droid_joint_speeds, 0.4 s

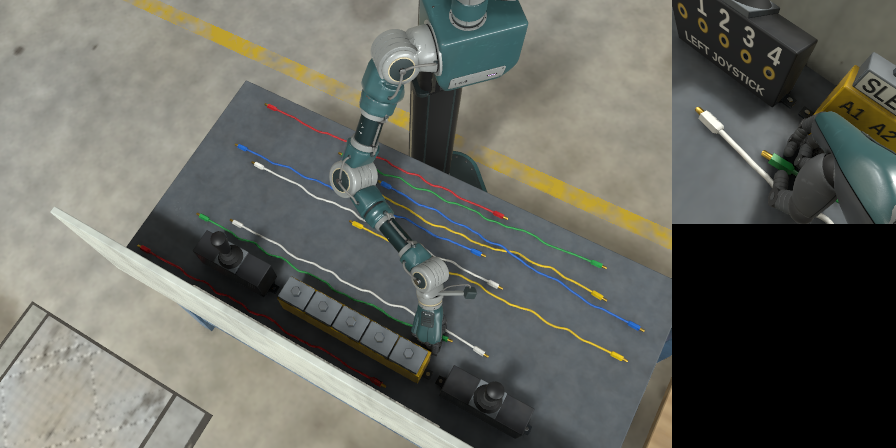R joints 21 28 -30 83 9 -59 65, 606 -200 -2, 11 22 -97, 86 -51 -2, 9, tips 18 30 106, 18 64 108, 6 43 74, -10 40 66, -21 39 60. Torso joints 782. Base. Camera 957 -414 1760, -39 1 -92, 24 97 -9

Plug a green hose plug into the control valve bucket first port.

[0.00, 0.00, 0.00, 0.00, 0.00, 0.00, 0.00, 0.98, 0.000, 0.014, -0.001, 0.002, -0.015, 0.000, 0.000, 0.000, 0.000, 0.000, 0.000, 0.000, 0.000, 0.000, 0.000, 0.000, 0.000, 0.000, 0.000]
